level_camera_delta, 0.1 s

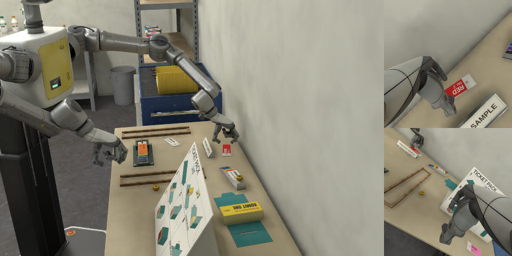R -295 664 1217, 2 100 -2, 99 -2 14, 28, tips 15 20 122, 17 82 123, 7 47 80, -11 43 71. L 136 819 1683, 1 100 1, -100 1 8, 28, tips 15 -20 122, 16 -81 124, 7 -47 80, -11 -44 71. Base. Camera 856, -1 40 92, 100 2 0

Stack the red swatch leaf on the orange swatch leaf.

R500500500500500500501t500500500i500500500m500500500r500500500 L506523501500500500501t500500500i500500500m500500500r500500500 B500500500
